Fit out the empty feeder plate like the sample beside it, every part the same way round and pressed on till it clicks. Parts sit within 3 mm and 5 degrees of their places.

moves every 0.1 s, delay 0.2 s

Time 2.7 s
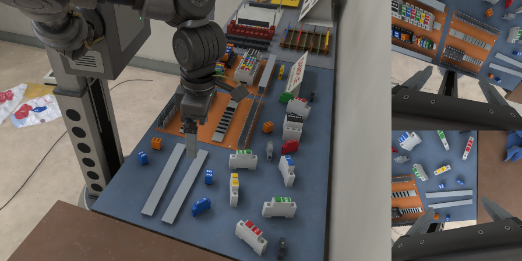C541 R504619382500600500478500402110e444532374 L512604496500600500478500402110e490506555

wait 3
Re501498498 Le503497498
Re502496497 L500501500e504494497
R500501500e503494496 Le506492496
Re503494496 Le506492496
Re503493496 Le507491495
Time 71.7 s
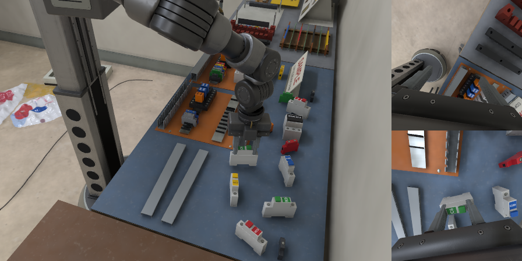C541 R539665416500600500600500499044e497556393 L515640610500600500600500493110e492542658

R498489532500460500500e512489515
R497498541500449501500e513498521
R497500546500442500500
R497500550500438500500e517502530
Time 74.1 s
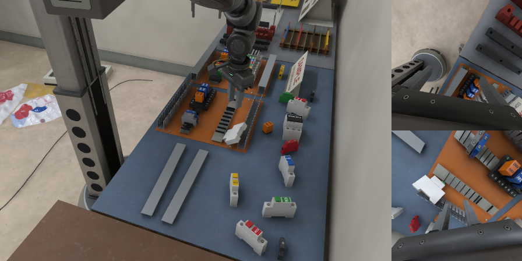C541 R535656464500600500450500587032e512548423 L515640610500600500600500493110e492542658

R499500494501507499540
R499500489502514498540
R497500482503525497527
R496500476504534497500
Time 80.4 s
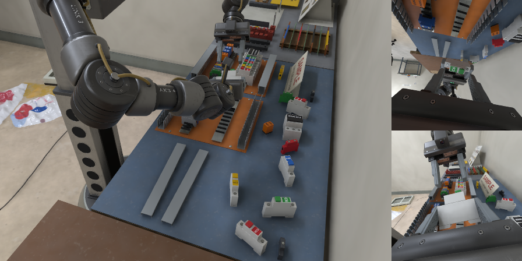C541 R529634466525529592597486478080e461584373 L530625476490557419597486478056e537568593

hold
hold
L499504495
L498508489501499500500
L497512483
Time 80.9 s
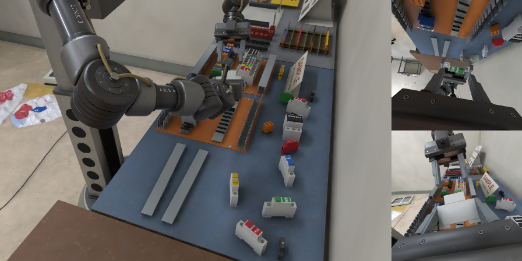C541 R529634465525529592597486478080e461584373 L530625476490557418597486478056e537568593

L498512481501499499500
L498512482
L498509486500499499500
L498507491
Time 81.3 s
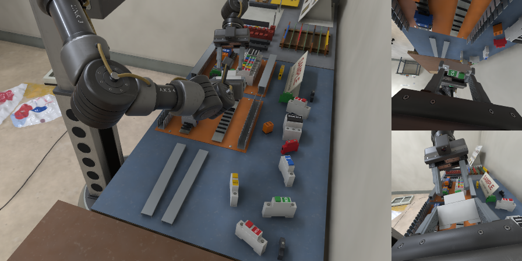C541 R529634466525529592597486479080e461584373 L529629470491557419597486479056e537571587

L500504495
hold
hold
hold
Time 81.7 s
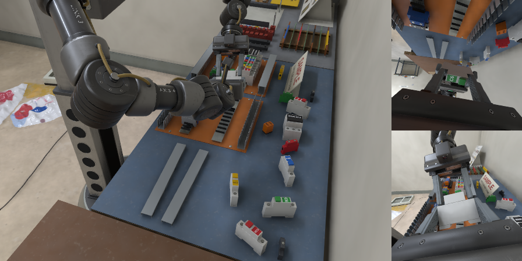C541 R529634465525529592597486479080e461584373 L529631466492558419597485480056e537574583

L499500500500500500475
hold
hold
hold
hold
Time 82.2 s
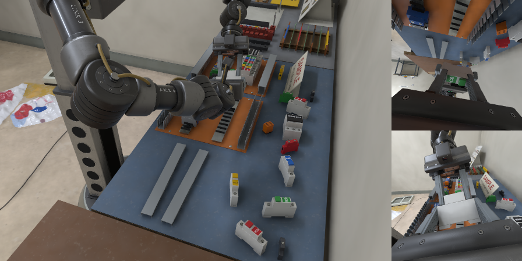C541 R529634466525529592597486479080e461584373 L529632466492558419597485480044e537574583

hold
R500500500500500500519
hold
hold
L500499500
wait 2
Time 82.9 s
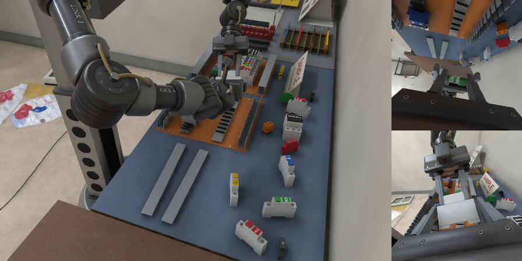C541 R529634465525529592597486479099e461584373 L529632466492558419597485480044e537574583

R499499499
R498498496
R497496488
R495494477
R493493466498497499500 L500500501501498502500e502496498
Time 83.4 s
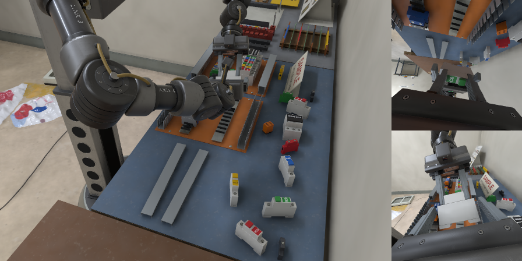C541 R529634465525529592597486479099e460584372 L529632466492558419597485480044e537574583

R493494459494493496500 L500500501504494507500
R495497455488486493463 L501501502508489514500
R497501452482479489500e524457495 L501501504511483521500
R499505449475471485500e540447503 L503502506515476528500
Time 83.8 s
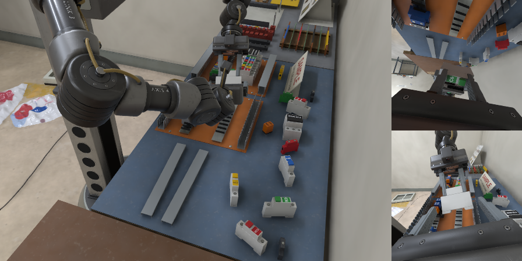C541 R527631453522532592597483483099e457578368 L529632466492559420598489483044e537573582

R500508442468463481500e551437512 L503502508518468534500
R500510441467462480500e548439517 L503503508519466533500
R501511449471467483500e538453518 L502502507516469526500
R500514458475472486500 L502501505514473520500
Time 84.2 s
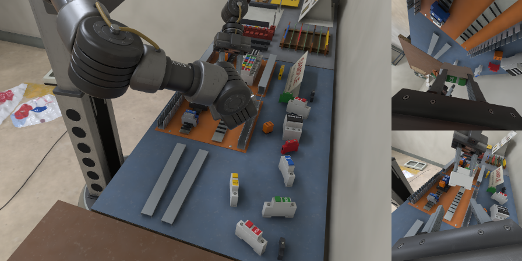C541 R526633433499557582591466525062e469559368 L530633468492570429596525514044e538569578

R500515463477475487500 L501501504513475518500
R502523458475473486500 L501501505514470520500
R504535450470467483500e515496513 L502502508518459524500
R506543447469465482500e509509509 L503502509521449526500
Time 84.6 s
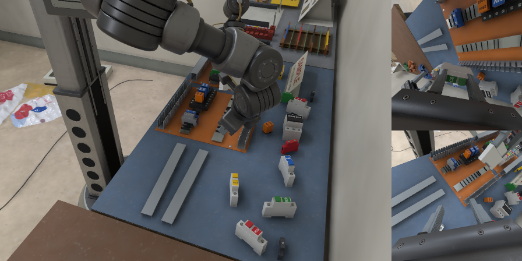C541 R527638415486583554563465569062e481545374 L531633470493581442570545555044e539567571

R505543453472468484500e502520503 L504503510523444525500
R504534464479477488500e498518500 L503510509522442521500e496491462
R503521477486486492500 L502519509522441517500e495486460
R502510488492492495500 L502533510521442512500e492492462
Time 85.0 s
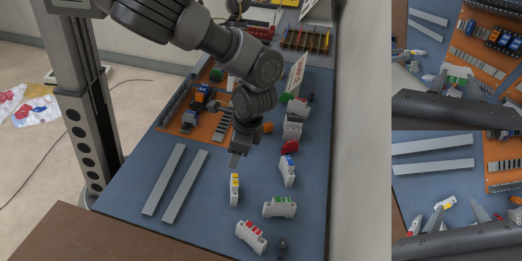C541 R529652396492599515521487597062e485546377 L532635474495592461507539592044e539564561

R501504496496496497500 L504545511519445508500e488502462
R500502499 L503550510516451505500e484517466
L503547508513459502500
L501535505509471500500
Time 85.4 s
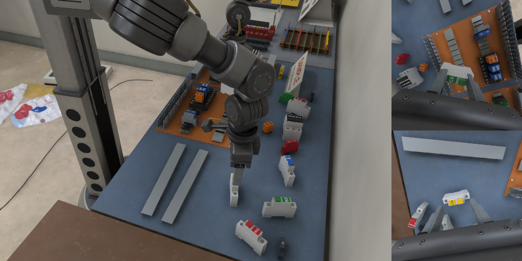C541 R530658390499600501506499600062e484549377 L533646477498599486433509574044e536562545

L500521503505482499500
L500509502503491499500
L500503501501495499500
L500501501
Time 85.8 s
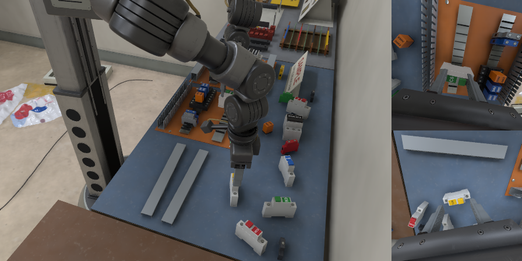C541 R530659389500600500506500600062e484549377 L534661479499600499408500538044e530570536

R500500500 L500500500500499500500
hold
hold
hold
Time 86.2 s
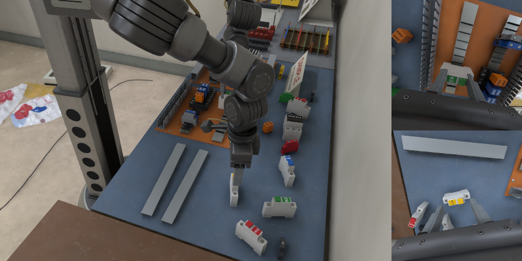C541 R530658389500600500506500600062e484549377 L534662480500600500406500534044e530571536

hold
hold
L501503501
L501505501
L501507500
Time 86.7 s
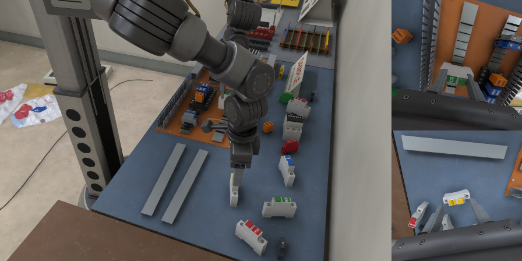C541 R530658389500600500506500600062e484549377 L534662480500600500406500534044e530571535

L500507500
L500508500
L500509501
L500510500
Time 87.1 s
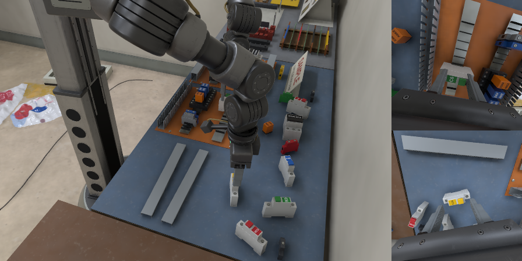C541 R530658389500600500506500600062e484549377 L534665480500600500406500534044e529572535

L499510500
L499510500
L500512501
hold
